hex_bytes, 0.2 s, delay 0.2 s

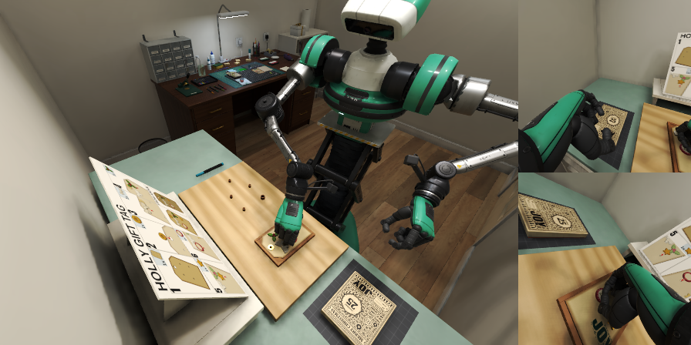R 105 650 408, -2 100 -6, -28 -6 -96, 0, tips 17 40 107, 19 52 108, 6 43 74, -10 40 66, -21 40 59. L 326 523 330, -65 76 -10, 8 20 98, 14, tips 17 -26 106, 17 -68 108, 7 -43 74, -10 -40 66, -21 -39 60. Base. Camera 1543, 0 67 74, 100 0 0

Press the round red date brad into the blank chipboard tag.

8007EE8608057EB7FDFFF80F8477C98147B07C88018017E98008007EB7FF8007F1800800800800800800D98800800800800800800800800800800800800800800800800800800
